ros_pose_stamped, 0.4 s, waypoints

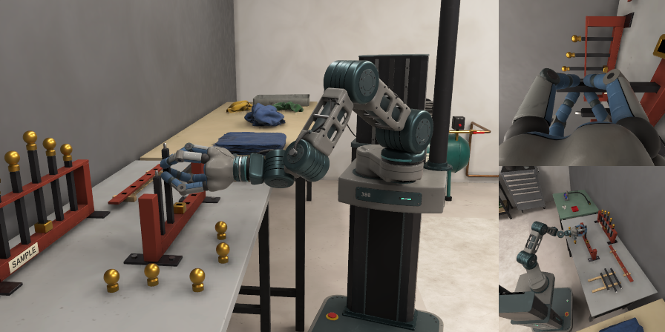R 588 -406 174, 27 -96 -1, 68 19 -71, 18, tips 0 -18 156, 17 0 157, 0 19 156, -19 0 156. Base. Camera 1462 195 452, -88 -40 -26, -40 91 -3
pose: {position: {x: 0.5877, y: -0.4063, z: 0.1744}, orientation: {x: 0.178, y: 0.687, z: -0.610, w: 0.353}}
gripper: {position: 0.0178}
thumb: {thumb_x: 0.0000, thumb_y: -0.0177, thumb_z: 0.1556}
index: {index_x: 0.0175, index_y: 0.0000, index_z: 0.1566}
middle: {middle_x: 0.0000, middle_y: 0.0191, middle_z: 0.1563}
ring: {ring_x: -0.0190, ring_y: 0.0000, ring_z: 0.1559}
base: {forward: 0.0000, left: 0.0000, turn_left: 0.000}

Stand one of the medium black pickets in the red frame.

pose: {position: {x: 0.5875, y: -0.4056, z: 0.1581}, orientation: {x: 0.178, y: 0.686, z: -0.610, w: 0.353}}
gripper: {position: 0.0028}
thumb: {thumb_x: 0.0010, thumb_y: 0.0053, thumb_z: 0.1424}
index: {index_x: -0.0214, index_y: 0.0020, index_z: 0.1257}
middle: {middle_x: 0.0035, middle_y: -0.0179, middle_z: 0.1283}
ring: {ring_x: 0.0170, ring_y: 0.0020, ring_z: 0.1300}
base: {forward: -0.0001, left: 0.0000, turn_left: 0.000}
